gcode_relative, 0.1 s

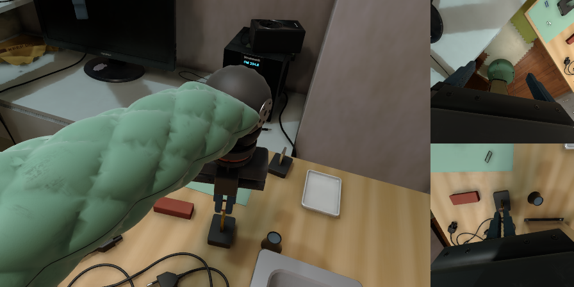R 840 -297 91, 0 -1 -100, 93 -36 0, 7. L 630 120 292, 0 0 -100, 0 -100 0, 110. Camera 727 -604 516, 21 72 -66, 97 -23 5

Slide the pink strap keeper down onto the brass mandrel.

T1 G91 G1 X0.4 Y0.1 Z-1.3 A0.0 B0.0 C-0.8 S0.2
